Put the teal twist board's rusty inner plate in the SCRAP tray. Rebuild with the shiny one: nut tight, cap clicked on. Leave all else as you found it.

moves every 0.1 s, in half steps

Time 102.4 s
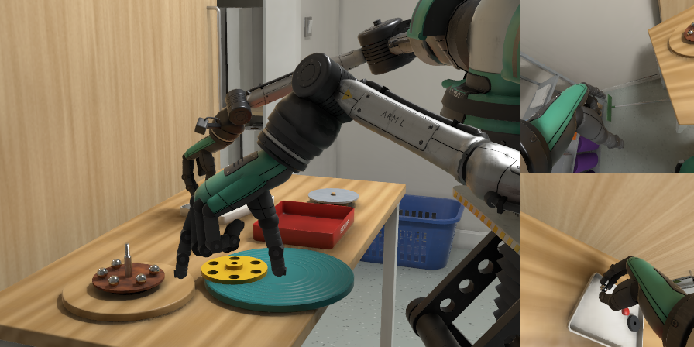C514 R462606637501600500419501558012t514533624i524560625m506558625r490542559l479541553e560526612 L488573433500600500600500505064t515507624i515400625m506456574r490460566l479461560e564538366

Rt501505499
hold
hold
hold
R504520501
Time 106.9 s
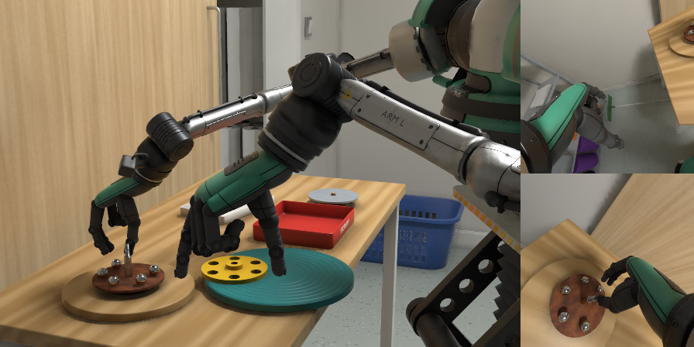C514 R434603537500600501407500537026t515526625i524567625m507568626r491540566l478539560e523540581 L488573433500600500600500505064t515507624i515400625m506456574r490460566l479461560e564538366

hold
hold
R497514503
R496528505
R497534503
R499528502t500504500i500498500m500497500
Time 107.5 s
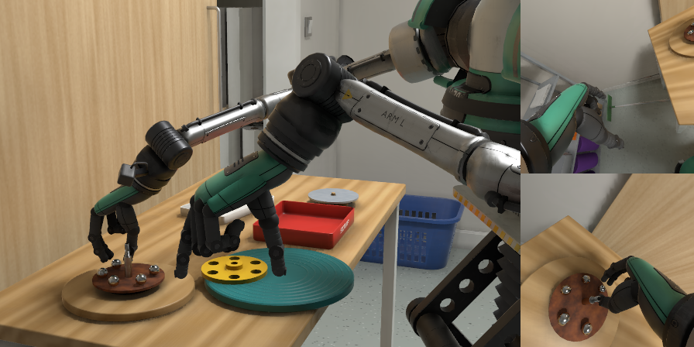C514 R434607538501600500407500537026t515526625i524567625m507568626r491540566l478539560e523542580 L488573433500600500600500505064t515507624i515400625m506456574r490460566l479461560e564538366

R500520500t500506500i500495500m500494500
R502512501t500506500e498500499
Rt500506500i500495500m500494500e499494502
Rt500506500i500495500m500494500
R499506502t500507499i500495500
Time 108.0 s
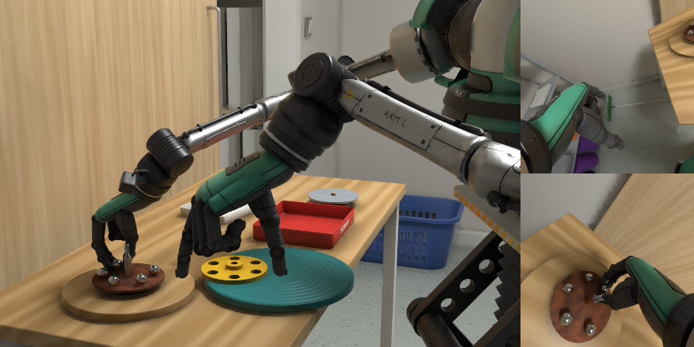C514 R434609538500600500407500537013t515531625i524560626m507559626r491540566l478539560e523542580 L488573433500600500600500505064t515507624i515400625m506456574r490460566l479461560e564538366

R499506502500500500500t500506498i499499499m500499499
Rt501510497i499499499m499498498r499500498l500501498
Rt502514495i499497498m499496497r500500497l501500497
R500502503t502512496r500500497l501501497
R500482503t501507498i499496499m500496499r500500497l501501497
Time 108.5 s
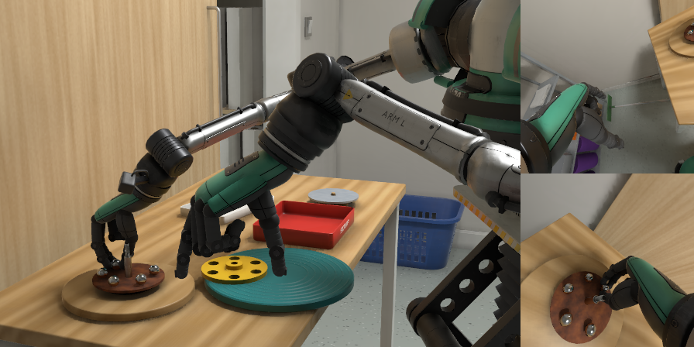C514 R434610538500600500407500537010t515534624i524560625m506559625r490540563l479539557e523542580 L488573433500600500600500505064t515507624i515400625m506456574r490460566l479461560e564538366

R500456503500502500500r500500497
R504416514500504500500i499495499r500500497l500500498
R511396530500506500500r500501497l500500498
R527416567500508500500
R541452597500508500500e552466572
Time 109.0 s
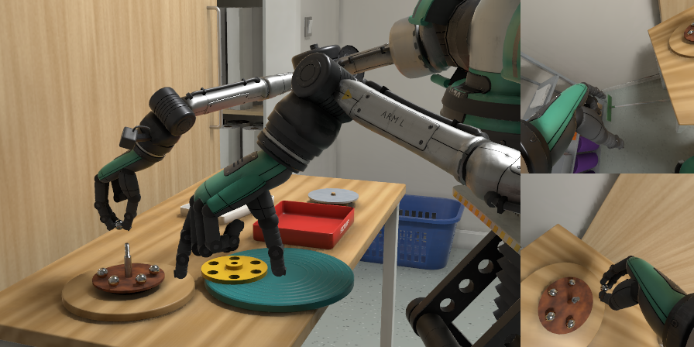C514 R436592544500600500408500540011t515534624i524560625m506559626r490541559l479540553e526536588 L488573433500600501600500505064t515507624i515400625m506456574r490460566l479461560e564538366

R552482619500508497500t500507498r499501499l500501499
R552492622500506497500
R552500622498506499500
R552500622500508500500
R552500622501508498500
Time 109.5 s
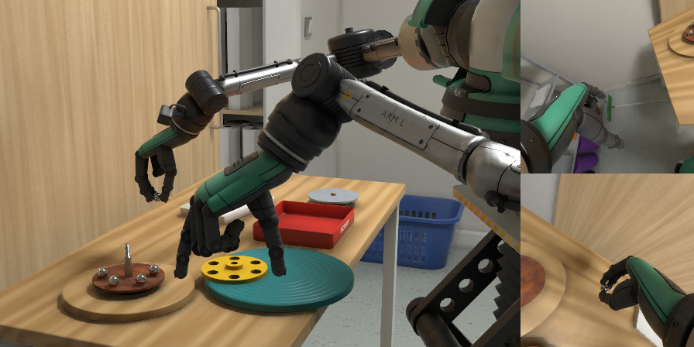C514 R449589575500600500411500546011t515534624i524560625m506559626r490542558l478541553e545529605 L488573433500600501600500505064t515507624i515400625m506456574r490460566l479461560e564538366

R552498622501508498500
R553498620498506499500
R553500620498506499500
R550498621500508500500
R550500621501508498500
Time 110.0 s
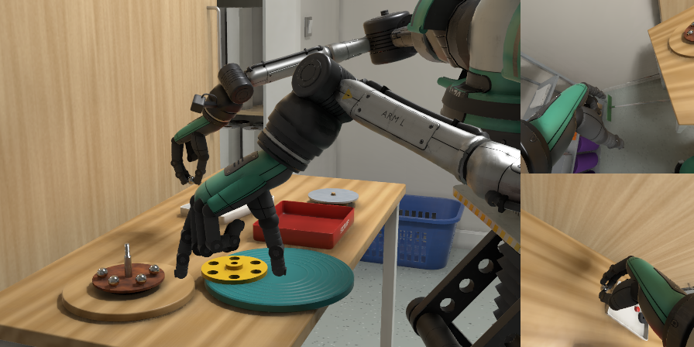C514 R462589606500600500414500551011t515534624i524560625m506559626r490542558l478541553e564521614 L488573433500600500600500505064t515507624i515400625m506456574r490460566l479461560e564538366

R550500621500508500500
R550510618500508500500
R546540601500508500500
R535570576500506500500
R519574542500504500500
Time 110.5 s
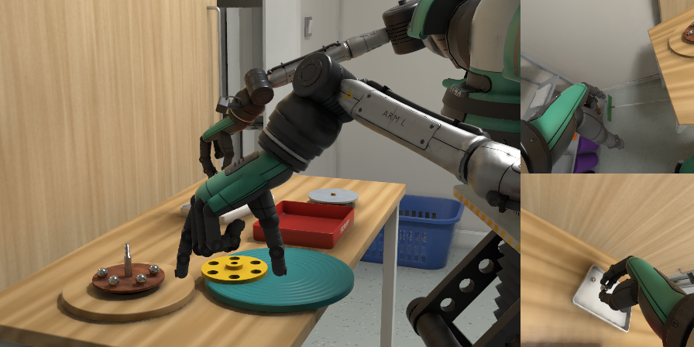C514 R473597633501600500418501557011t515534624i524560625m506559626r490542558l478541553e572517616 L488573433500600500600500505064t515507624i515400625m506456574r490460566l479461560e564538366

R507558516
R502536501503502500500
R500518497
R500506497500502500500
hold
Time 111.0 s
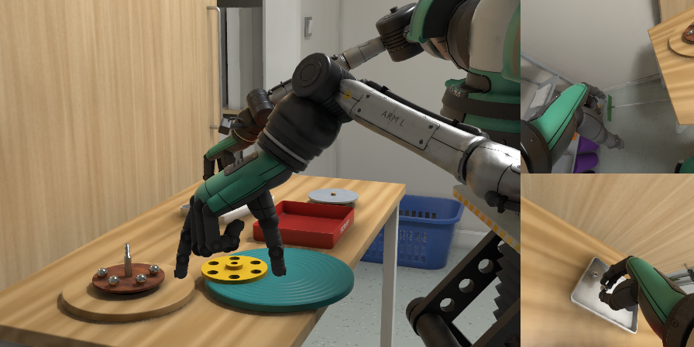C514 R474606635501600500419500558011t515534624i524560625m506559626r490542558l478541553e570520615 L488573433500600500600500505064t515507624i515400625m506456574r490460566l479461560e564538366

hold
hold
R498518499
R498538499
R498546499t499506498r500501499
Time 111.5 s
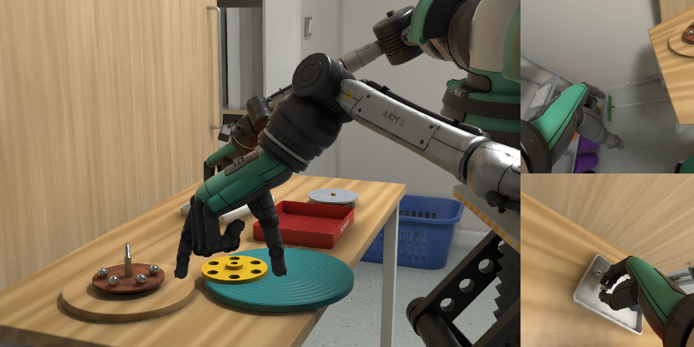C514 R473611635501600500419501558011t515533624i524560625m506559626r490542558l478541553e568521615 L488573433500600500600500505064t515507624i515400625m506456574r490460566l479461560e564538366

R498538499502502501500
R500524500
R501514498t500505499i499497499m500497499
R500506500500500500500t500502500i500499500m500499500
R500504500t501500500i500501500m500501500
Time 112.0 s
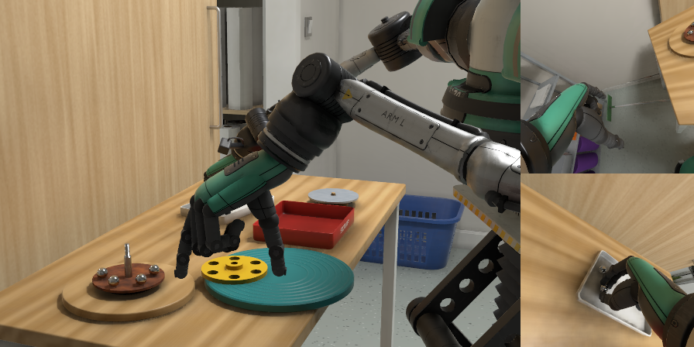C514 R473616635500600500419500559012t514532625i524560626m506559626r490542557l478541552e566524614 L488573433500600500600500505064t515507624i515400625m506456574r490460566l479461560e564538366

Rt500499500i500502500
Rt500498500i500502500m500502500
Rt500498500i500503500m500503500
Rt500495500i500505500m500507500r500499501l500500501
Rt501496500i500505500r500498503l500500503
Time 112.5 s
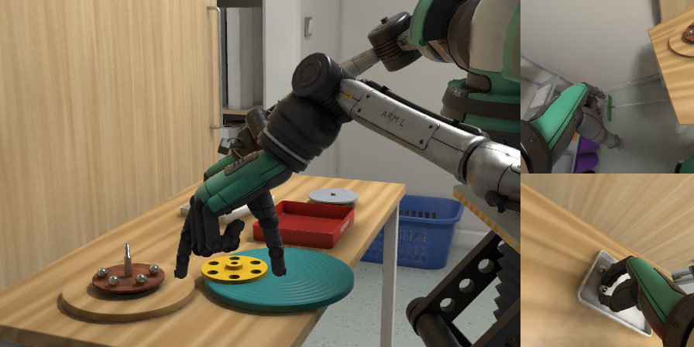C514 R473616635500600500419500559022t514528625i524565625m506565626r490542558l478541553e566524614 L488573433500600500600500505064t515507624i515400625m506456574r490460566l479461560e564538366

Rr500498506l501498505
R500484500r500499505l501498504
R500462500500498500500r500500504l500500502
R498426499500496500500r500500502l500500502
R497394495500494500500r500500502
